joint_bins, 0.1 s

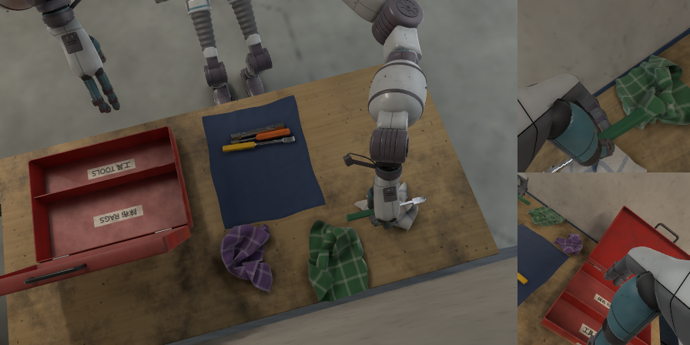R joints 55 103 19 126 -79 83 -140, 524 -399 1171, 0 0 -100, 100 0 0, 119, tips 21 -14 152, 30 130 154, 6 130 155. L joints 118 32 -69 69 58 -69 30, 1014 191 903, 1 1 -100, -100 9 -1, 14, tips 22 -39 153, 29 -73 154, 6 -73 155. Torso joints 281. Base. Camera 1134 -157 2020, -29 6 -96, 31 95 -4

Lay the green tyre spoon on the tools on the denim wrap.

128 128 128 128 128 128 128 255 128 128 128 128 128 128 128 128 128 128 130 127 141 125 123 140 0 128 128 128 128 128 128 128 128 128 127 128 128 128
